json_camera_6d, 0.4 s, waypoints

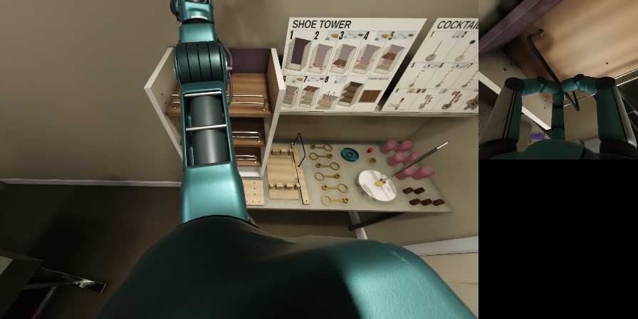R -131 -340 510, 1 58 81, 49 71 -51, 2, tips 0 -7 136, 11 7 137, -6 4 137. Base. Head -23 56. Camera 779, 0 -56 -83
{"arm": {"position": [-0.131, -0.340, 0.510], "rotation": [0.873, -0.402, 0.275, 0.487, 0.707, -0.513], "gripper": 0.002, "thumb": [0.000, -0.007, 0.136], "index": [0.011, 0.007, 0.137], "middle": [-0.006, 0.004, 0.137]}, "base": [0.000, 0.000, 0.000], "head": [-0.402, 0.976]}

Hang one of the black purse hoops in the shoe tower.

{"arm": {"position": [-0.131, -0.334, 0.518], "rotation": [0.873, -0.402, 0.274, 0.487, 0.707, -0.513], "gripper": 0.001, "thumb": [0.000, -0.005, 0.134], "index": [0.006, 0.004, 0.133], "middle": [-0.002, 0.001, 0.133]}, "base": [0.000, 0.000, 0.000], "head": [-0.401, 0.976]}
